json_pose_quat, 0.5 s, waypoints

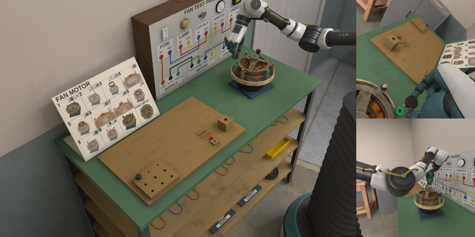R 512 -476 192, 3 5 -100, 65 76 6, 9, tips 15 29 124, 15 62 125, 7 45 62, -10 42 56, -22 41 51. Base. Camera 834 935 1098, -2 -74 -67, -100 6 -4
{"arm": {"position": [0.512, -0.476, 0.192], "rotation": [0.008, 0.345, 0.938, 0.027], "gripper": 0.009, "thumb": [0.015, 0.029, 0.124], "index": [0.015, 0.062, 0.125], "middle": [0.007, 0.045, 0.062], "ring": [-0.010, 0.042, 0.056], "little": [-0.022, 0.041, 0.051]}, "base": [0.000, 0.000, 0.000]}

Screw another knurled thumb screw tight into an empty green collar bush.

{"arm": {"position": [0.512, -0.481, 0.180], "rotation": [0.000, 0.345, 0.938, 0.019], "gripper": 0.000, "thumb": [0.015, 0.043, 0.120], "index": [0.017, 0.049, 0.121], "ring": [-0.011, 0.043, 0.056], "little": [-0.022, 0.042, 0.051]}}
